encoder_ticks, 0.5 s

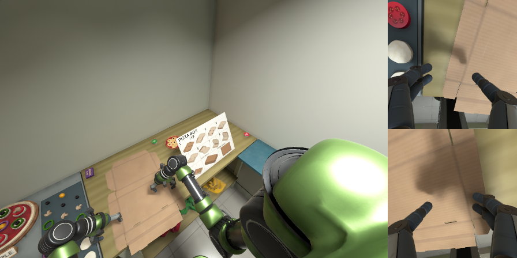R joints -4 4 105 43 -90 111, 516 -108 915, 9 8 -99, -20 -97 -10, 76, tips 0 -48 146, 12 46 147, -12 46 147. L joints 7 -2 112 45 -98 102, 473 180 917, 12 -7 -99, 16 -98 9, 75, tips 0 47 146, 12 -46 147, -12 -46 147. Torso joints 686. Base. Head -33 41. Camera 103 -45 1699, 63 -41 -66, -54 -84 0
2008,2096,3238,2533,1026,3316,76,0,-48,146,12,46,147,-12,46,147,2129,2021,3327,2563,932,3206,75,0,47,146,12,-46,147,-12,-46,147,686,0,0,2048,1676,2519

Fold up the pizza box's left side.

2009,1839,3427,2683,1234,3290,43,0,-26,144,12,27,146,-12,27,146,2222,1947,3340,2713,1149,3217,51,0,35,146,12,-33,147,-12,-33,147,686,0,0,2048,1676,2519
